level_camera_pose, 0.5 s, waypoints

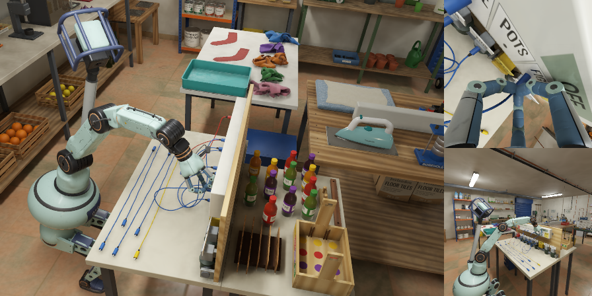R 15 934 989, 53 83 -18, 15 -29 -94, 0, tips 0 -10 133, 4 2 130, -8 5 135. Base. Camera 1165, 5 60 80, 100 -8 0
R504733497553583482515471406000t500500500i500500500m500500500 B500500500

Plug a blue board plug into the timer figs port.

R504734497554582482514470406016t500493499i511507502m493503498 B499500500
